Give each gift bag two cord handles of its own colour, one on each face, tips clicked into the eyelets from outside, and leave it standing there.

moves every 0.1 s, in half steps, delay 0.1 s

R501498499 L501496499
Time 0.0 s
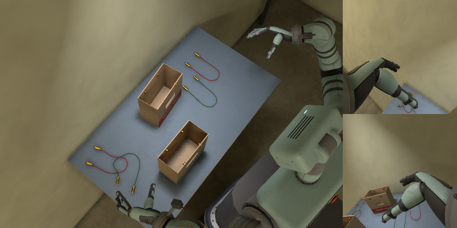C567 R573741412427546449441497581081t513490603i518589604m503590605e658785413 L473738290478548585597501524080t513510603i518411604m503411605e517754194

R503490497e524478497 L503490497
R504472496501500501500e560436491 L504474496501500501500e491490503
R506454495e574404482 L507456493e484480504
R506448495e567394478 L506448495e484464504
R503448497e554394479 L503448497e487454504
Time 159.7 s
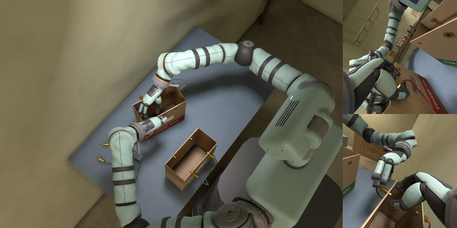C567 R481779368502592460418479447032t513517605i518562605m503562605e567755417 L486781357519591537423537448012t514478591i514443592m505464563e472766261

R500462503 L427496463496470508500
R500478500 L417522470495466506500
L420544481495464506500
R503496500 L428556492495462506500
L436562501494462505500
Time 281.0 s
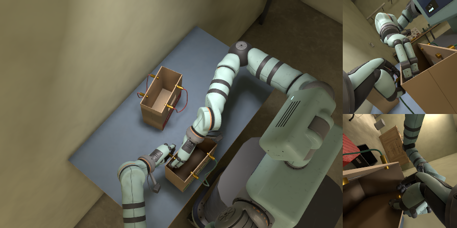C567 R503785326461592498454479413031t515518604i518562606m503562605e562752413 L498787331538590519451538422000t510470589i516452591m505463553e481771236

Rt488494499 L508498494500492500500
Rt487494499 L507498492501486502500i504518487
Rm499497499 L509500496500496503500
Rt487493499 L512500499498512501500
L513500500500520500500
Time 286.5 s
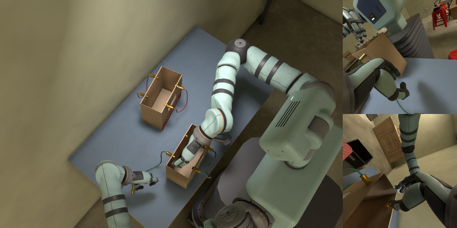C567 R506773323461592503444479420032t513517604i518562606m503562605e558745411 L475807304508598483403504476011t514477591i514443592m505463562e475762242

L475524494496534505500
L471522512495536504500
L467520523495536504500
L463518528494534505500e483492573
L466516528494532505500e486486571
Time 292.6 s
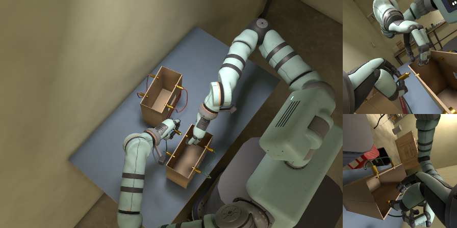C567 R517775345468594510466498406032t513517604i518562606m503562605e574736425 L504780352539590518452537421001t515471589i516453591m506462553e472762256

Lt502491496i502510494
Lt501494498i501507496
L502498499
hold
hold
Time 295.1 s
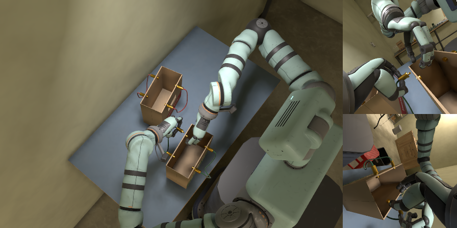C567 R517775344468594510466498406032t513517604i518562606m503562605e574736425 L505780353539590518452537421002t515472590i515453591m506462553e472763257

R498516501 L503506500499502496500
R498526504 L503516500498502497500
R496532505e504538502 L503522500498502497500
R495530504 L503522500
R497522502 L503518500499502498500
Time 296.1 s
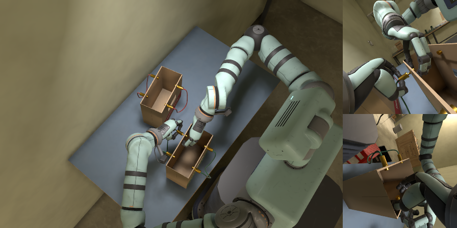C567 R514785346466594510466498406032t513517604i518562606m503562605e575745425 L505787353543589516451538421002t515472590i515453591m506462553e473767257

R503496500 L509496496
R501496502 L509496496501496502500
R497498502 L509496496501492502500t502490495i502509495
L511498494500492500500t502489494i502510494
Rt498499501m499499500 L511498492500492500500t503487493i502512493
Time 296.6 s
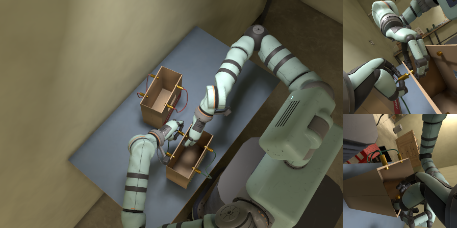C567 R514784346467594510466498406032t515518604i518562606m504563605e575745425 L507787352542589518455538419001t514471589i517453591m506462553e473767255

R498500504t497498501 L511498492500492500500t504486493i502514491
R496500505t496497501 L512498493500492500500t505485493i502515490
R495500506m498497500 L512500493500492500500t506484492i502516489
R492502506t495496500m498496500 L511500492500492500500
Rt494495500 L508498491500488500500
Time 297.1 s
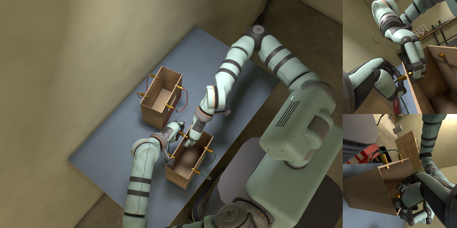C567 R514784346467594509467498406031t516519605i518562606m504563605e575745425 L507787351540589521462538415000t512471589i516453591m506462553e474767252

Rt493495500 L508498491500484500500
R492502509t492495500m498496500 L511502494500496500500t505485492
Rm498495500 L514504499500510500500
Rt492495500 L511500504500516500500
R496500505m499497499 L511494504500516500500
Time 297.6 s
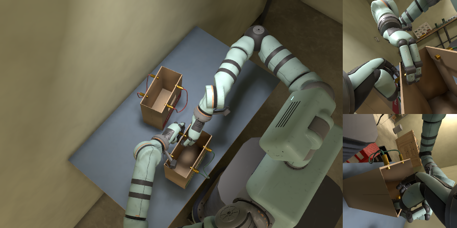C567 R513785347467594510466498406032t515517605i518562606m503561606e575745425 L508787351541589521461538416001t512471589i516453591m506462553e474767252

L509494498500504500500
R496500505t491496499 L508494494501490502500
Rm500499500 L508496491501490502500
Rt490496499m500499500 L510498493
Rm500499500 L508500497500498500500
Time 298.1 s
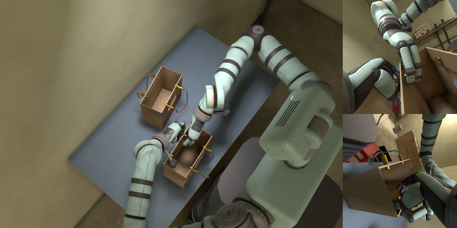C567 R513785347467594510466498406031t514518604i518562606m503561605e575745425 L509787351540589522463538415001t511471589i515453591m506462553e474766251

Rt490495500
Rt489495500 L508498497
Rm499500500
Rm500500501
R496498505t489494500
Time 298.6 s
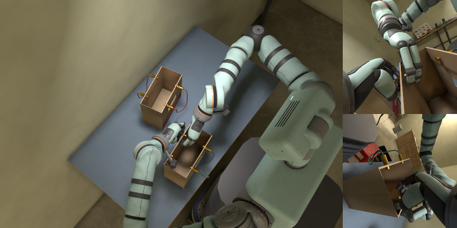C567 R513785347467594510466498406031t514518604i518562606m503561605e575745425 L508787351540589522464538415001t511471589i515453591m506462553e474766251

hold
Rt488494499
Rt488493499m500501500
hold
Rt487493499
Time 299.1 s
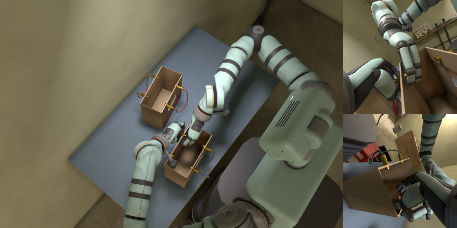C567 R513785347467594510466498406031t514518604i518562606m504561605e575745425 L508787351540589522464538415001t511471589i515453591m506462553e474766251

Rm499501500
hold
Rt487493499
Rt487492499
Rm499502500 L509498496500496500500t506483491i504517488
L507498492500488500500t506483490
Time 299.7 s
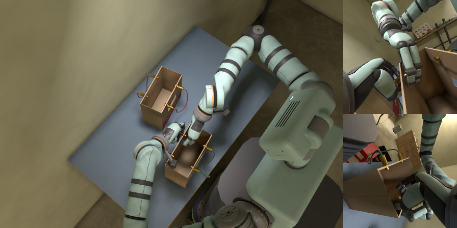C567 R513785347467594510466498406031t513518604i518562606m504561605e575745425 L508787351540589522464538415001t511471589i515453591m506462553e474766250

L508500494501492502500
R494498505m499501501 L513502498501506502500i504518487
Rt488491499 L514502502500518500500
L515498503500522500500
Rt488492499 L514496499501510502500
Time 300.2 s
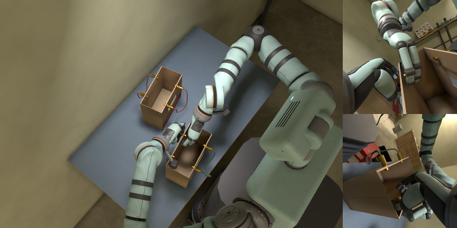C567 R513785347467594510466498406033t513516604i518562606m504560605e575745425 L509787351542589520460538417001t511471588i516453591m506462553e474767252

R495498506t488493499m499503501 L511494494501494502500
L511496492500488500500
Rt488493499 L512500493
R492500506t488493499
hold
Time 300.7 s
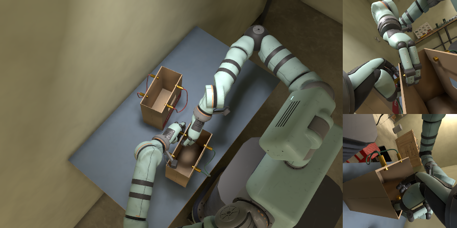C567 R513785347467594510466498406033t513516604i518562606m504561605e575745425 L509787351541589523465538415000t510470588i516452591m506462553e474766250

Rt488494499m498503501 L509500496
hold
hold
hold
hold
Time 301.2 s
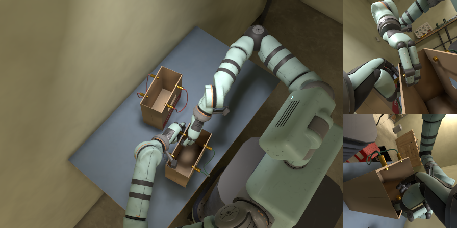C567 R513785347467594510466498406033t512517604i518562606m504562605e575745425 L509787351541589523465538415000t510470588i516452591m506462553e474766250

Rm498503502
hold
hold
hold
hold
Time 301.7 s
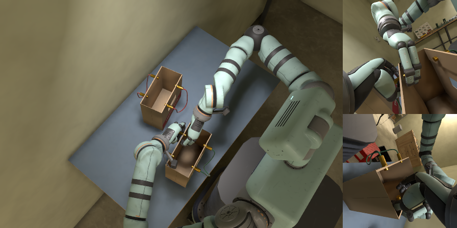C567 R513785347467594509466497406033t512517604i518562606m503561605e575745425 L509787351541589523465538415000t510470588i516452591m506462553e474766250

hold
Rm498503501
Rt489494499
hold
hold
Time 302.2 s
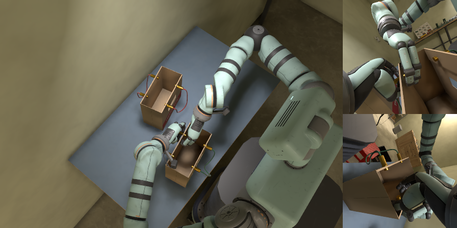C567 R513785347467594509466497406033t512517604i518562606m503562605e575745425 L509787351541589523465538415000t510470588i516452591m506462553e474766250

hold
R492498506503504500500 L510498497501502502500
R490496507503506500500 L509496498501506502500
R492496509501510502500t490494499 L507496500500510500500
R490496510501512502500 L508496501500512500500
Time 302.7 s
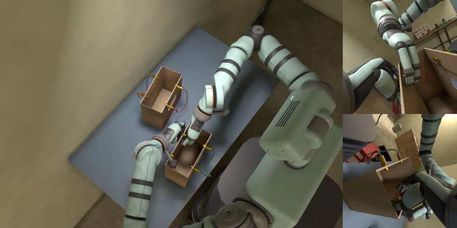C567 R513784347468594510464498407033t513517604i518562606m503562605e575744425 L508787351541589522462538416000t510470588i516452591m506462553e474767252

R488496511501516502500 L507498502500514503500
R488498511502518503500t490494500 L507498502500516503500
R487500510502516503500 L507500502500516500500
R489500508503514500500t491494500 L506500501502516499500
R490500510503512500500t491494500 L507500500501512502500
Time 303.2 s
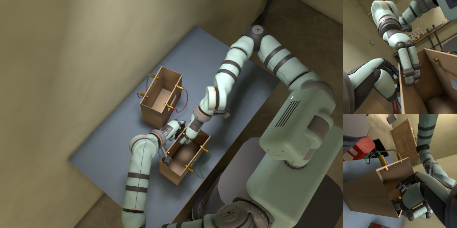C567 R511785348469594515451498413032t513517605i518562606m503562605e574744424 L507787353544588515450538422000t510470588i516452591m506462553e473767257

R492500509501508502500 L509500498501508502500
R496500505501508502500 L506500498501510502500
R500500503501508502500 L504500499501514502500t505487494i503514491
R500498500501508502500 L504498502500514500500t501495498i501505497
R502496499501508502500t493494500m499501501 L502498503500514500500t499500500i500500501
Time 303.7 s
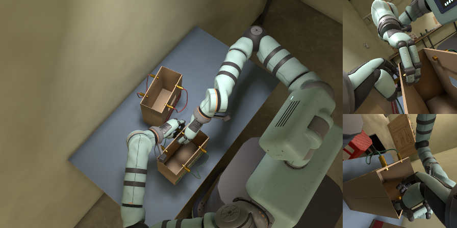C567 R511785348470594517445498416033t511517605i518562606m503562606e573744424 L507787353545588511443538427001t511471588i515452591m506462553e473768262

R502496499501506502500t494494499 L501498502501510502500t499501500i500499500
R503496498t496496499m501499500 L502498499500506503500i500501500
Rt499498499m501498499 Li500501499
Rt500500499m501498499 Lt500504500i500498499
R503498500t502502500m501499499 Lt502508502i500493499m500501504
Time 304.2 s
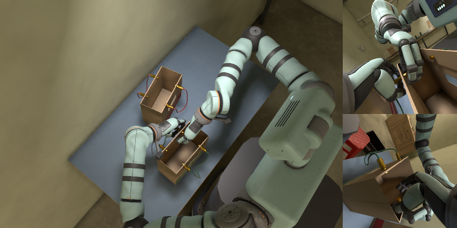C567 R511785348470594518442498418038t507512604i518562606m503562606e572744423 L507787353545589508439538431004t510473589i515450592m506462553e473767264

Rt503503501 Lt503509502i499492499m500500505
Rt505504501 Lt504503501i499495500m500500505
R503496498t504504500 L501496502t502501500i499497500m500500505
R505488496 L501488502t502500500i500498500m500500504
R506478495 L501476502m500501504
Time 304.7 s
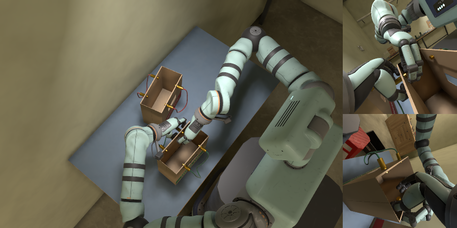C567 R511784348470594518442498418033t512516605i518562606m503562605e572744423 L507787354545589508439538431014t513479590i514442591m506463559e472767264

R510464493 L498460501i500499500
R513454490 L500450500
R513454490 L503450500
R512462493 L503460500
R508478497 L503476500
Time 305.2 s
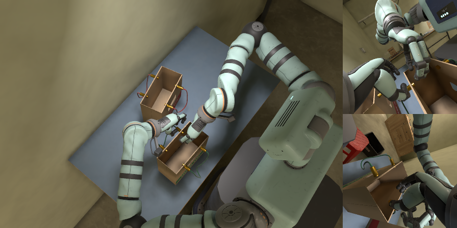C567 R514775346470594519442498418032t512517604i518562606m504562605e571735423 L506776354545589508439537431015t514480591i514441591m506464562e470761265

hold
hold
hold
R506494518493504500500 L486494511502494499500t500502500i500498500
R512490539486508501500 L468492527504486499500
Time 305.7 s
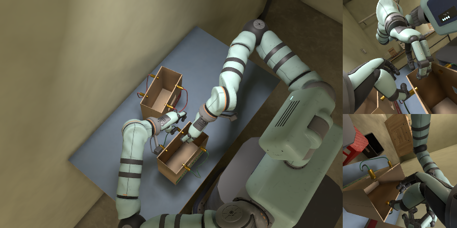C567 R514773347470594517441496419032t512517604i518562606m504562605e573735424 L505774355545589510440538430016t514480591i514441591m506464562e470760266

R518488564477510503500 L450492543504478499500
R523484583470512503500 L437490556506474501500
R524482597470514503500 L429488559507476502500
R525482602471514502500t500497500i500503500m500503500 L425488557510480503500
R525482599471512502500t500493500i500506500m500506500 L424486553511494504500
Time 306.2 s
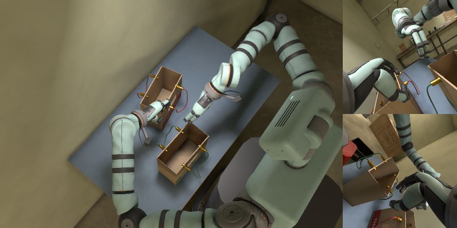C567 R519770366469595498434477429032t512517604i518562606m504562605e603739435 L489773368543588522454542422018t514482591i514439591m506464562e471760273

R525482599473512501500m500506500 L421486548510506510500
R523482600476512501500 L417484543511508514500
R523484596476510501500 L415484537513504518500
R519488571481508502500 L419486529512494519500
R511490542488504501500 L427490523506484518500
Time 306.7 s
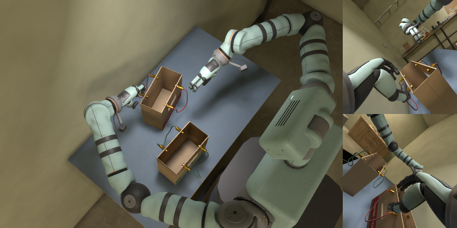C567 R525765394466591477427459445045t512511604i518568606m503568605e627740435 L464769382533589531448545427018t514482591i514439591m506464562e473753291

R505494516496502501500 L446492511504482515500
L465492504503486510500
L484494499502492506500
hold
hold
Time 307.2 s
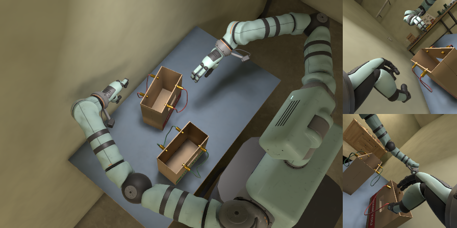C567 R526765397466591475427458447045t512510604i518568606m503568605e628740435 L455768384523591536452542423018t514482591i514439591m506464562e473751293

hold
hold
hold
R501496494 L501496494
hold
hold
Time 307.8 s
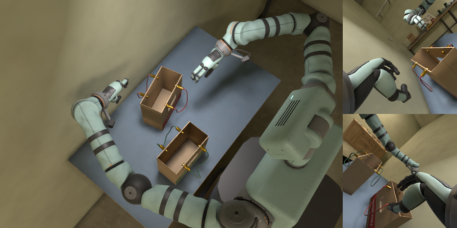C567 R526765396466591475427458447045t512510604i518568605m503568605e628740435 L455768384522591536452542423018t514482591i514439591m506464562e473751293

R500498497
hold
R500496497
L503494498
R502494496e495512504 Le496512505
Re494518505 Le491520502
Re495518506 L500496497e486524501
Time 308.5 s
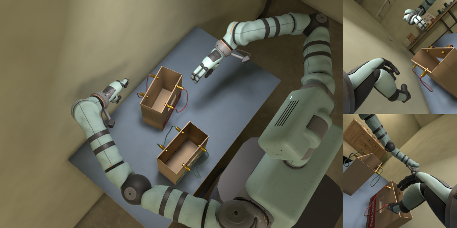C567 R526765396466591475427458447045t512510604i518568606m503568605e627742435 L455768384522591536452542423018t514482591i514439591m506464562e472753293

Re495516506 L500492497e484522499
Re493520508 Le483526501
Re493522508 Le484524502
R503496498e492522506 L502496496e487522502
R502498499e492518506 Le488518504
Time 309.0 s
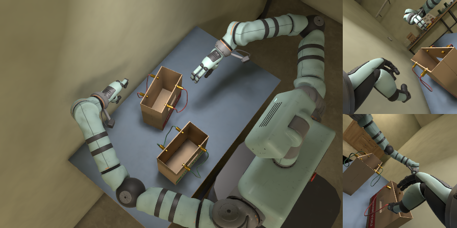C567 R526765396466591476427458447045t512510604i518568605m503568605e627747437 L455768384522591536452542423018t514482591i514439591m506464562e467760292

Re494516505 L503498498
hold
hold
L502500496
hold
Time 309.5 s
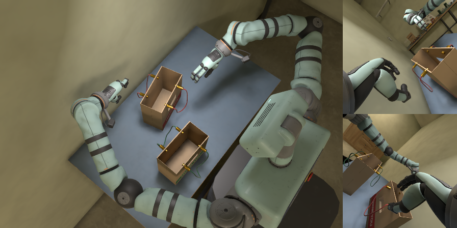C567 R526764396466591475427458447045t512510604i518568606m503568605e626748437 L455768384522591536452542423018t514482591i514439591m506464562e466761291

hold
R484504495503494500500t500502500i500499500m500499500 L513510508496500495500t500499500i500501500
R467506490508488501500t500506500i500495500m500495500 L529520518492500489500t500497500
R446508486512482503500 L540534530484500482500t500494499i500505499m500500499
R433512481515476503500i500495500m500495500 L549540535481500479500t500498500i500502500m500500501
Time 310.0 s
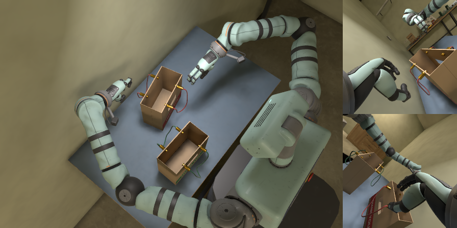C567 R519766395467592477432460438038t512514604i518564606m503565605e616752439 L461773388529591530455540420015t514480590i514441591m506464562e467763296

R429516479516474505500t501508499i500495499m500497499 L542534529485500484500t500498499i500503499m499500500
R430514478518474507500t500501500i500499500m500498500 L528520517492498489500t501491497i502510497m500500498
R430512478516474508500t501506499i500495499m500498499 L516508505495498494500t500499500i500500501m499500500
R430512478516476511500t500498500i500501500m500500501 L506500498499500498500t500495498i501506498m500500499
R431514479516476511500 Lt500504502i499496502m500500502
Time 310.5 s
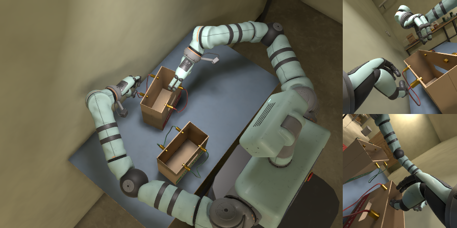C567 R497771389466593483455468417029t513519604i518560605m504561605e589759437 L467779392538590522459538417006t514474589i515447590m505464561e470765300

R435514481517476509500t500497501
R437512483517476509500
R441510482517476509500
R456508485513482508500
R476504491509490506500
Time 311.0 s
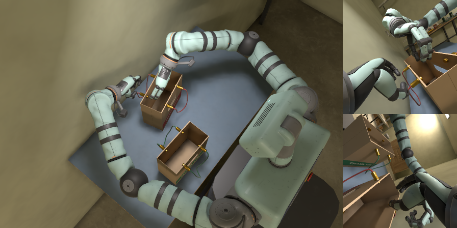C567 R482775385463592489475478406032t513517605i518561605m504562606e570760428 L467779392538590522459538417011t515477591i514444592m505464563e470765300

R492500496
hold
hold
R502496499
R500498500
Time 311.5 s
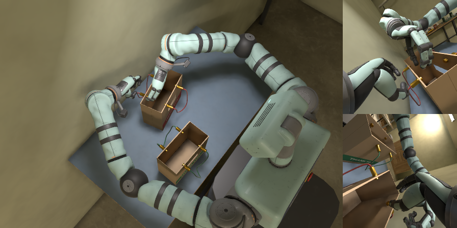C567 R481775385462592489476479405032t513517605i518561605m504562606e568760427 L467779392538590522459538417011t515477591i514444592m505464563e470765300

R497504502 L503502498
R492512506 L504510499
R494522505 L504518499
R498530501 L503524498
R500528500e500514500 L503524498
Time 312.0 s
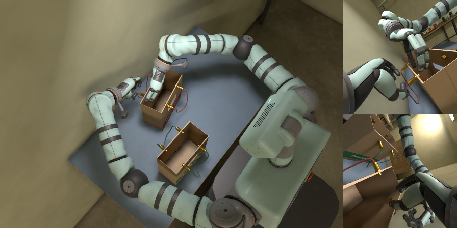C567 R479780387462592489476479405032t513517605i518561605m504562606e568763426 L467783392538590522459538417011t515477591i514444592m505464563e470767300

R500522500 L503520498
R498512501 L503514498
R496504501 L503508498
R496500501 L503504498
hold
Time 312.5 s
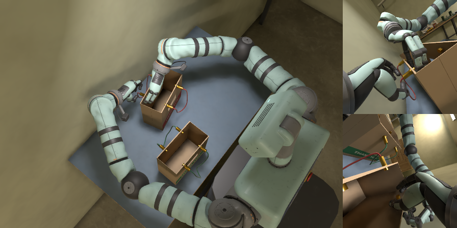C567 R478784387462592489476479405032t513517605i518561605m504562606e567765426 L468787392538590522459538417011t515477591i514444592m505464563e470770300

hold
Rt499500500 L502498499t500497500i500503500
Lt500495500i501505500
hold
Li501505500
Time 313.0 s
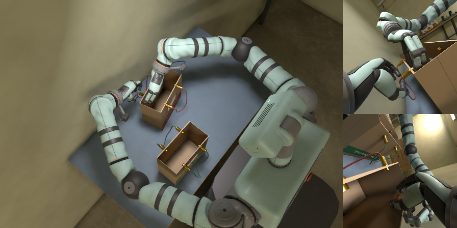C567 R478784387462592489476479405032t513517605i518561605m504562606e567765426 L467787392538590522459538417005t515474591i515447592m505464563e470770300

Li500505500
Lt500499500i500505500
Lt500498500i500505500
Lt500497500i501505500
Lt500496500i501505500
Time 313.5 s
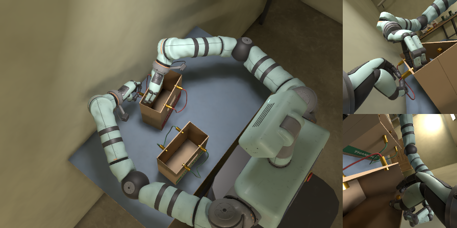C567 R478784387462592489476479405032t513517605i518561605m504562606e567765426 L467787392538590522459538417000t515471591i516454592m505464563e470770300

Lt500496500i501505499
L503498498t500496500i501505499
R500496500 L505498496t500495499i501505498
L508498494t500499499i500503498
R500498500m500500499 L509496496t500495497i500506496m500500499
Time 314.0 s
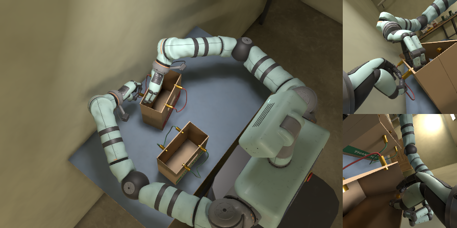C567 R478784387462592489476479405031t514518605i518561605m504563606e567765426 L468787392538590522459538417000t515469591i516456593m505464563e470771299

R498498501501502502500t498498499m499499499 L512496496t501490494i501510493m500500497
R497498502 L514496495t502486492i503513491
R495500504 L514496495m500500497
R494500505t496496500m498496499 L514496495m500500497
R492500506t495497501m498499500 L514496495
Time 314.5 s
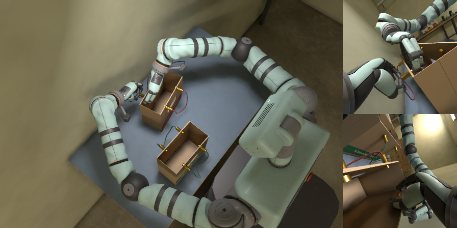C567 R478785387462592489476479405030t517521603i518561605m505565605e567765426 L469787391538590522460538417000t513467590i516457591m505464559e470771298

Rt496502501i500497500m498497500 L512498493m500500497
Rt496507499i500493499m498495499 L511498492
Rt496509498i500492498m498493498 L514498495m500500497
Rt495505499i500495499m498492499 L513500498
Rt494499500i500499500 L514498499m500500498
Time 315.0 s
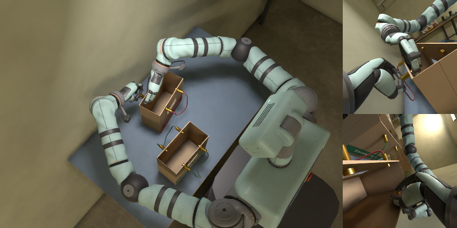C567 R477785387462592489476479405021t519528602i518555604m506568605e567765426 L469787391538590522460538417000t513466590i516458591m505463555e470771298

Rt494495501i500502501m497493499 L514496499m500499498
R494500505t494494501i500503500m497493499
Rt494493501i500503500 L512494496
Ri500503501
Rt494493502 L512496496
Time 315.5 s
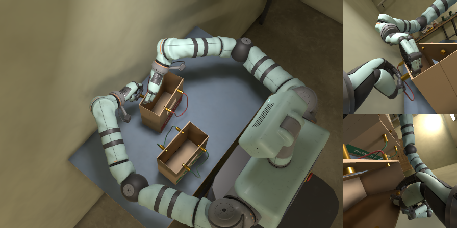C567 R477785387462592489476479405024t519526603i518559605m506567605e567765426 L469787391538590522460538417000t513466589i516458591m505462553e470771298

Rt494493502i500502501m497494500 L512498496
Rm497495500
Rt494493501
hold
hold
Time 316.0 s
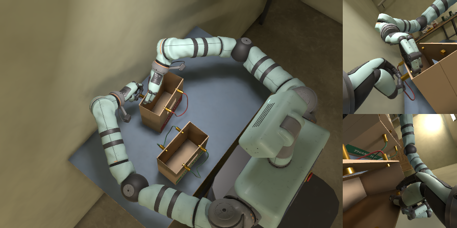C567 R477784387462592489476479405025t519526603i518560606m506567606e567765426 L469787391538590522460538417000t513465589i516458591m505462553e470771298

Rt493492501
hold
hold
hold
hold
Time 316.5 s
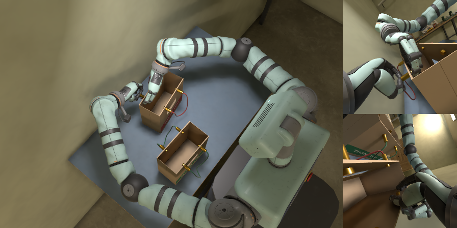C567 R477784387462592489476479405026t519526603i518560606m506567606e567765426 L469787391538590522460538417000t513465589i516458591m505462553e470771298

hold
hold
hold
hold
hold
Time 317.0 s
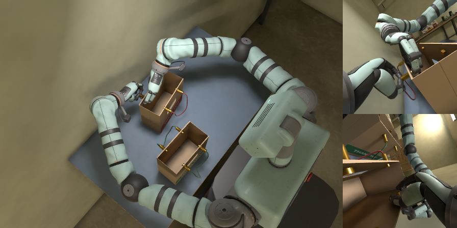C567 R477784387462592489476479405026t519526603i518560606m506567606e567765426 L469787391538590522460538417000t513465589i516458591m505462553e470771298

hold
hold
hold
hold
hold
